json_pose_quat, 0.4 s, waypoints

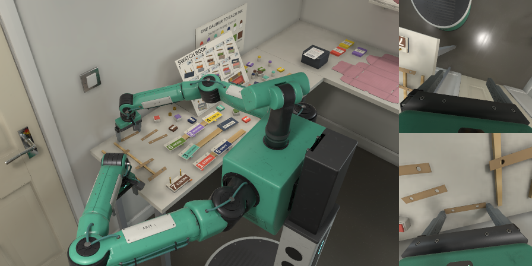R 797 -19 814, 17 -4 -98, 21 98 0, 99. L 462 321 912, -1 -1 -100, 0 100 -1, 106. Base. Camera -286 839 2055, 45 -58 -68, -79 -61 0
{"right": {"position": [0.797, -0.019, 0.814], "rotation": [0.086, 0.107, 0.990, -0.010], "gripper": 0.099}, "left": {"position": [0.462, 0.321, 0.912], "rotation": [0.004, 0.002, -1.000, 0.006], "gripper": 0.106}, "base": [0.000, 0.000, 0.000]}

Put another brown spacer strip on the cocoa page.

{"right": {"position": [0.797, -0.018, 0.826], "gripper": 0.096}}
